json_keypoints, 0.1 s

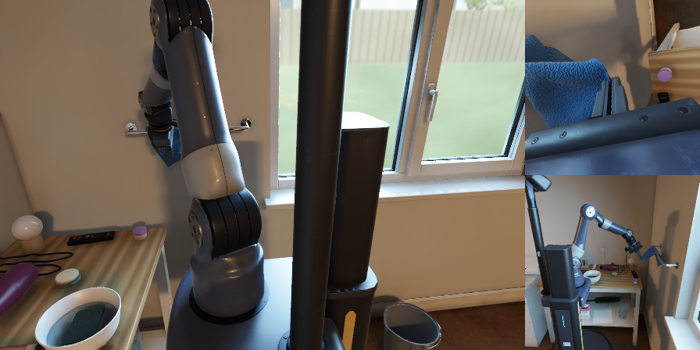R 241 -504 1072, 0 -52 -86, 0 86 -52, 3. Camera 49 490 1378, -11 -92 -37, -99 12 -1
{"arm": {"points": [241.3, -442.3, 1174.5, 241.4, -513.9, 1077.5, 241.3, -494.4, 1065.8]}}

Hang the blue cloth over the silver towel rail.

{"arm": {"points": [241.9, -448.7, 1151.6, 242.0, -520.3, 1054.5, 242.0, -499.3, 1042.1]}}
